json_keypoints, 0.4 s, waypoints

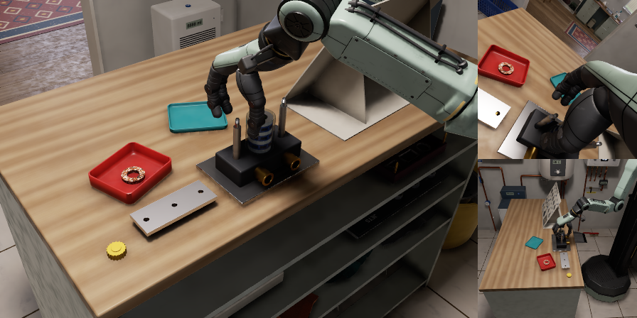R 629 87 142, 0 0 -100, 96 -26 0, 64, tips 19 15 149, 31 98 150, 8 98 150, -13 48 80. Camera 208 685 628, 45 -64 -62, -81 -58 2
{"arm": {"points": [629.8, 87.0, 261.7, 588.8, 97.9, 141.8, 670.1, 75.8, 141.6], "thumb": [19.4, 14.7, 148.8], "index": [31.0, 98.3, 150.1], "middle": [8.0, 97.9, 149.8], "ring": [-13.2, 48.2, 79.7]}}

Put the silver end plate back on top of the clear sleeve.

{"arm": {"points": [658.5, 225.2, 176.8, 618.2, 235.6, 56.5, 699.9, 213.5, 57.0], "thumb": [19.6, 14.8, 148.8], "index": [31.0, 98.0, 150.1], "middle": [7.9, 97.7, 149.9], "ring": [-13.2, 48.0, 79.1]}}
